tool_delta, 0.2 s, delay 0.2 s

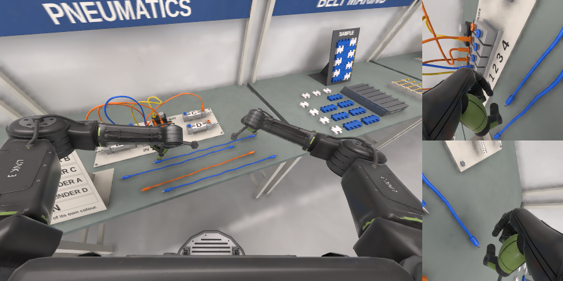R 218 535 518, 54 83 14, -38 8 92, 7, tips 17 31 107, 18 63 108, 7 43 74, -10 40 66, -22 39 59. L -244 536 361, -51 82 -27, 28 -15 -95, 6, tips 18 -32 106, 18 -62 107, 6 -44 74, -10 -40 66, -21 -39 60. Base. Head 0 50. Camera 1443, 0 77 64, 100 0 0

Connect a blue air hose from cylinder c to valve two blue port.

R503501502t500500500i500500500m500500499r500500500l500500500 L501499504500500500501t500500499i500500500m500500500r500501500l500499500 B500500500
